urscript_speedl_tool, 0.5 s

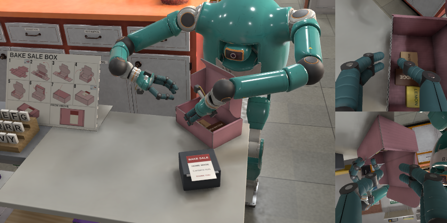R -17 706 1193, 88 44 -18, 26 -13 96, 30, tips 0 -24 146, 12 23 146, -12 23 147. L 67 757 1087, -36 79 50, 81 1 58, 24, tips 0 20 146, 12 -21 146, -12 -21 147. Base. Camera 1600, -3 55 83, 100 5 0

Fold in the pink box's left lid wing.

speedl(in_tool([0.000, 0.000, 0.000, 0.00, 0.00, 0.00]), a=5) # right
rq_move(194) # right
set_thumb([0.000, 0.000, 0.000]) # right
set_index([0.000, 0.000, 0.000]) # right
set_middle([0.000, 0.000, 0.000]) # right
speedl(in_tool([-0.010, -0.003, 0.050, -0.01, 0.00, 0.01]), a=5) # left
rq_move(244) # left
set_thumb([0.000, -0.018, 0.000]) # left
set_index([0.000, 0.012, 0.000]) # left
set_middle([0.000, 0.014, 0.000]) # left
set_base([0.000, 0.000, 0.000])
